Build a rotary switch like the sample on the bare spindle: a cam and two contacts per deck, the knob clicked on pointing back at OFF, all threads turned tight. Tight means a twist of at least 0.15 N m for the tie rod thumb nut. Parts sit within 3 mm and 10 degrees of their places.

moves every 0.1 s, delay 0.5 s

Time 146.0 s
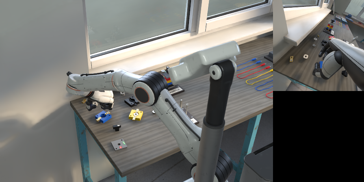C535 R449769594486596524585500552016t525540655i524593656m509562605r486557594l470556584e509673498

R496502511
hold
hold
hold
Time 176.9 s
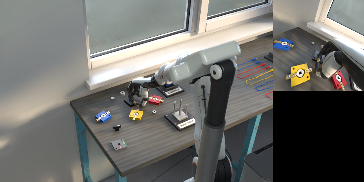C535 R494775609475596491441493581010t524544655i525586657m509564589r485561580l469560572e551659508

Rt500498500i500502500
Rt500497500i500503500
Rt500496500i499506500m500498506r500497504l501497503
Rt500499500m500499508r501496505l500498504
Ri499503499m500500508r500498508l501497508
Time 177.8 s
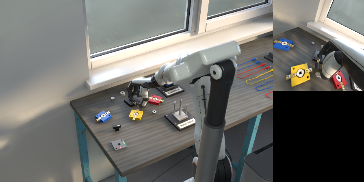C535 R494775609475596491442493581016t524540655i525591657m509563593r486559582l469558574e551659508

Rr500500503l501500502
Rr500500503l500500502
hold
R501496501500501500500t499496500i499504500r500500502l501499502
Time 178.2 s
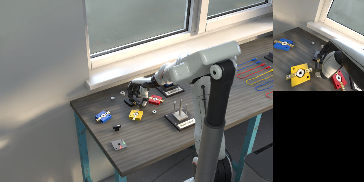C535 R494775609475596491442493581016t525540655i524593656m509562603r486557588l469556580e551659508

R500491503500504500500
R500486507500509500500i500503500
R500484511499516499500
R501483515499520499500
R500487514500518499500
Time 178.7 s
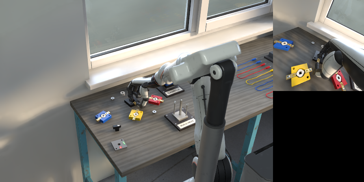C535 R494775609475596491442493581016t525540655i524593656m509562605r486557593l469556584e551659508

R500493511500514499500
R500496510500513499500
R500496509501512499500
R500496508501512499500
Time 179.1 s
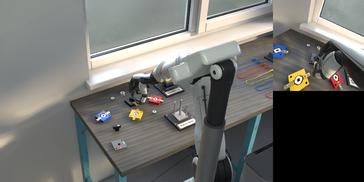C535 R494769613474596494457494590021t524537655i524597657m509562605r486557594l470555585e551657505

R500497508500512499500
R500498509500511499500
R500500509500511499500
R500499509500512499500
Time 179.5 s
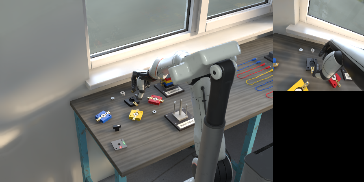C535 R494767618473596498478495597021t524537655i524597657m509562605r486557594l470555585e549656503

R500499508499512499500
R500500509500512499500
R501502512500515499500
R500504514499519499500
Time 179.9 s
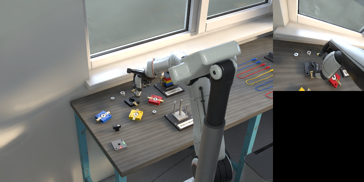C535 R494766623474596503495496600021t524537655i524597657m509562605r486557594l470555585e547656503

R500505516499521499500
R499507517500521499500
R499510517500521499500
R500510513500518499500
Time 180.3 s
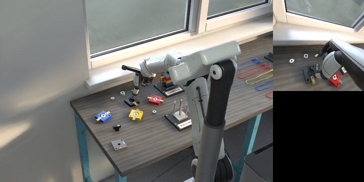C535 R494766627475597506513497599021t524537655i524597657m509562605r486557594l470555585e544658504

R500508510500514499500
R500504506500508500500
R500503502500504500500
hold
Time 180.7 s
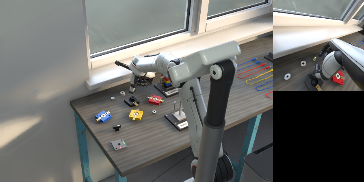C535 R494769635478597512543499591021t524537655i524597657m509562605r486557594l470555585e538663509

hold
hold
hold
hold
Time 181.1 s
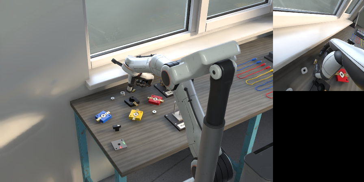C535 R494772639480597515558499582021t524537655i524597657m509562605r486557594l470555585e533669514

hold
R499502500500501500500
R497505501500502500500
R496508502500503500500
R497510502500504500500
R498509501
R499504500500501500500
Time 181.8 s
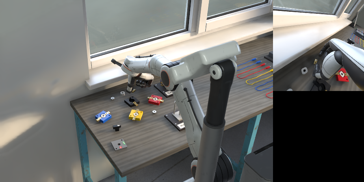C535 R494772639481597515559499581021t524537655i524597657m509562605r486557594l470555585e533670515

R501501500
hold
hold
hold
